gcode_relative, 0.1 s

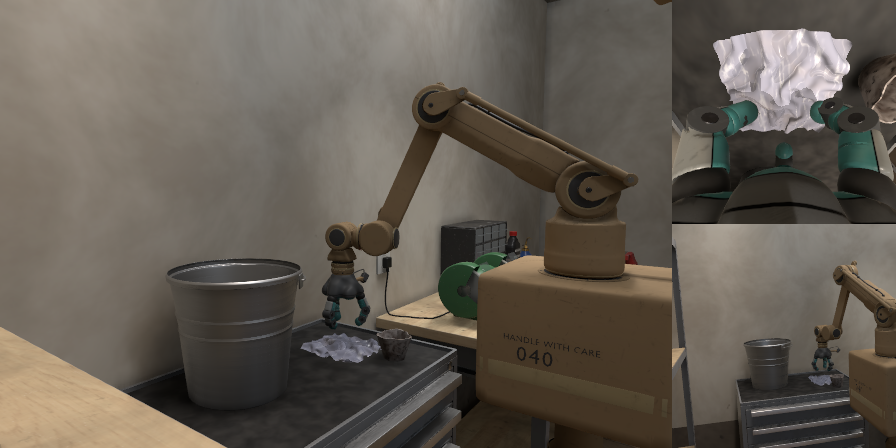R 171 -535 84, 0 0 -100, 49 87 0, 62, tips 0 -41 119, 36 21 119, -36 21 119. Camera 1140 210 445, -78 -62 -9, -62 78 0

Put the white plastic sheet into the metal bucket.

G91 G1 X-0.4 Y-0.8 Z-8.8 A0.0 B0.0 C0.0 S61.8
